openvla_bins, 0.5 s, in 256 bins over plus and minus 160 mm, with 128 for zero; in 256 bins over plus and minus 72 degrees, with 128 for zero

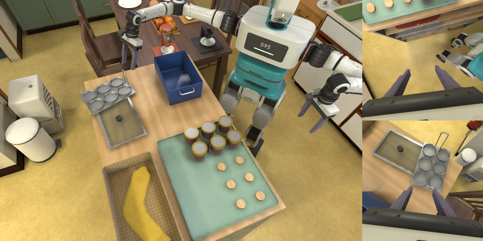R -297 -317 1316, -24 75 62, -73 -56 39, 68. L 585 8 1082, 0 57 82, -29 -79 54, 84. Base. Camera 1068, 0 -57 -82

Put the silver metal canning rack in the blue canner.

100 142 156 142 148 131 135 128 128 128 128 128 128 167 128 128 128
